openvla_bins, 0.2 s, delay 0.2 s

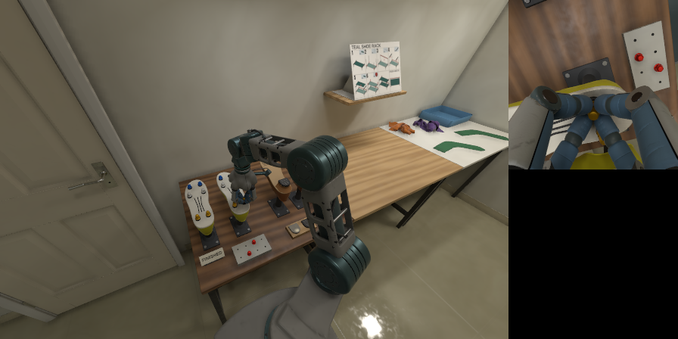R -44 122 779, 0 77 64, -63 50 -60, 10, tips 0 -14 156, 15 0 156, 0 15 156, -15 0 156. Base. Camera 794, 0 -77 -64

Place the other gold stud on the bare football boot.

128 128 128 128 192 181 0 128 128 128 128 127 128 128 128 128 128 127 128 128 128 128
